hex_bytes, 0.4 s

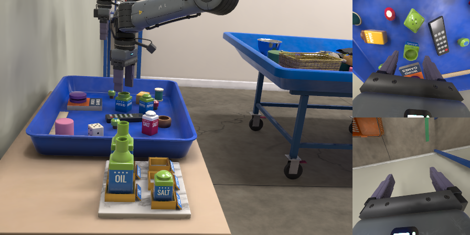R -307 274 1823, 0 100 0, 10 0 -100, 94. L -147 349 1271, 1 100 0, -34 0 -94, 66. Base. Camera 441, 3 33 94, 100 -8 0

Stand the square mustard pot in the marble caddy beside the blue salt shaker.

8008008008008008000008017F298D7F97E47D34D3800800800
